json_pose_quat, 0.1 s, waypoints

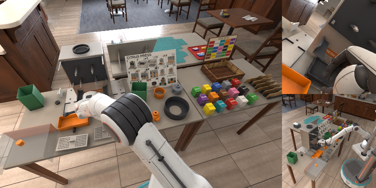R 437 696 68, 20 11 -97, 82 53 23, 23, tips 21 43 177, 34 87 178, 9 87 178, -14 58 87, -30 56 79. Base. Camera 16 187 827, 63 23 -74, 34 -94 0
{"arm": {"position": [0.437, 0.696, 0.068], "rotation": [0.060, 0.475, 0.873, 0.097], "gripper": 0.023, "thumb": [0.021, 0.043, 0.177], "index": [0.034, 0.087, 0.178], "middle": [0.009, 0.087, 0.178], "ring": [-0.014, 0.058, 0.087], "little": [-0.030, 0.056, 0.079]}, "base": [0.000, 0.000, 0.000]}

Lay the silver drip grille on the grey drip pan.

{"arm": {"position": [0.407, 0.676, 0.080], "rotation": [0.059, 0.473, 0.874, 0.092], "gripper": 0.019, "thumb": [0.021, 0.046, 0.177], "index": [0.034, 0.086, 0.178], "ring": [-0.015, 0.058, 0.090], "little": [-0.030, 0.054, 0.082]}, "base": [0.000, -0.001, 0.000]}
